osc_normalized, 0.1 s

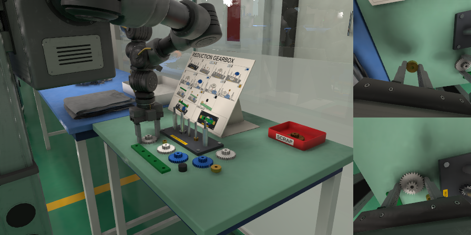R 331 47 814, 0 0 -100, 100 -9 0, 62. L 422 234 893, 0 0 -100, -49 -87 0, 28. Base. Camera -143 -775 1220, 56 76 -33, 80 -60 -5

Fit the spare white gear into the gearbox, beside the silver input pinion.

[-0.006, -0.003, 0.050, 0.000, 0.000, 0.000, 0.06, 0.000, 0.000, 0.000, 0.000, 0.000, 0.000, 1.00, 0.000, 0.000, 0.000]
